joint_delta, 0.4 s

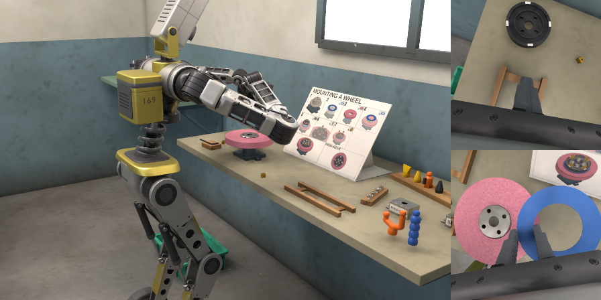R joints 56 40 -56 131 -122 98 44, 391 -100 145, 35 20 -91, 51 -86 0, 27. L joints 79 42 -85 91 -121 71 57, 582 208 104, 47 2 -88, 6 -100 1, 0. Torso joints 415. Base. Camera -677 -1562 619, 50 81 -30, 85 -52 0

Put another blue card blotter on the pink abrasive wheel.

R523336409470450516508497 B500500500
